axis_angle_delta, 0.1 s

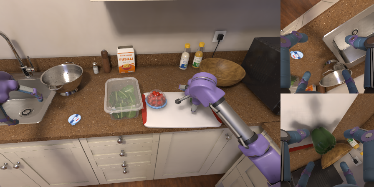R 581 -515 108, 54 -50 -68, 49 -47 73, 126, tips 0 -75 179, 71 0 179, 0 71 179, -71 0 179. L 701 324 179, 36 0 -93, 0 100 0, 145, tips 0 75 179, 80 1 179, 0 -90 179, -80 0 179. Camera 100 -27 625, 72 -24 -65, -32 -95 0

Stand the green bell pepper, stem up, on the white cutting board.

right position: -1.8 1.3 4.2; rotation: 0.08 0.83 -0.55 0.1; gripper: 12.2; thumb: 0.0 0.3 0.0; index: 0.0 0.0 0.0; middle: 0.0 -0.1 0.0; ring: 0.0 0.0 0.0
left position: 0.0 0.0 0.0; gripper: 14.5; thumb: 0.0 0.0 0.0; index: 0.0 0.0 0.0; middle: 0.0 0.0 0.0; ring: 0.0 0.0 0.0
